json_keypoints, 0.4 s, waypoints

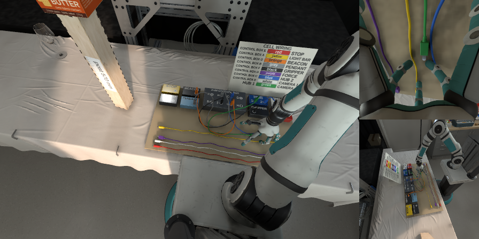R 408 -178 34, -15 0 -99, 58 -81 -8, 135, tips 0 -118 127, 112 -37 129, 13 18 147, -51 70 146, -22 -8 146. Base. Camera 6 196 870, 46 8 -88, 17 -99 0
{"arm": {"points": [425.2, -177.2, 152.5, 362.6, -114.9, 40.1, 453.0, -240.7, 27.5], "thumb": [0.0, -118.4, 126.9], "index": [111.7, -36.5, 129.1], "middle": [13.5, 18.2, 146.7], "ring": [-50.6, 69.7, 146.4], "little": [-21.7, -7.5, 146.4]}, "base": [0.0, 0.0, 0.000]}

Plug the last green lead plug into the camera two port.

{"arm": {"points": [420.9, -167.9, 150.7, 372.8, -113.4, 27.6, 464.8, -238.6, 34.4], "thumb": [0.0, -118.3, 126.6], "index": [111.6, -36.5, 129.2], "middle": [12.9, 17.4, 145.8], "ring": [-50.9, 69.9, 146.3], "little": [-21.4, -7.5, 146.3]}, "base": [0.0, -0.1, 0.000]}
